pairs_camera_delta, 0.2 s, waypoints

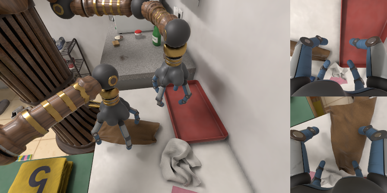R -118 154 604, 2 77 64, 83 -37 42, 164, tips 0 -92 179, 93 0 179, 0 92 179, -92 0 179. L 112 -5 623, 5 67 74, 62 -60 51, 100, tips 0 60 179, 59 0 179, 0 -59 179, -60 0 179. Base. Camera 1419, -5 -68 -74

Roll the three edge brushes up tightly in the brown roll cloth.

R: position x=-2 y=+6 z=-4 rotation rx=+0.3 ry=+0.1 rz=+0.1 grip=+1 thumb thumb_x=+0 thumb_y=+0 thumb_z=+0 index index_x=+0 index_y=+0 index_z=+0 middle middle_x=+0 middle_y=+0 middle_z=+0 ring ring_x=+0 ring_y=+0 ring_z=+0 | L: position x=+5 y=-2 z=+1 rotation rx=+0.1 ry=+0.7 rz=+0.8 grip=-1 thumb thumb_x=+0 thumb_y=+0 thumb_z=+0 index index_x=+0 index_y=+0 index_z=+0 middle middle_x=+0 middle_y=+0 middle_z=+0 ring ring_x=+0 ring_y=+0 ring_z=+0 | base forward=+0 left=+0 turn_left=+0.0
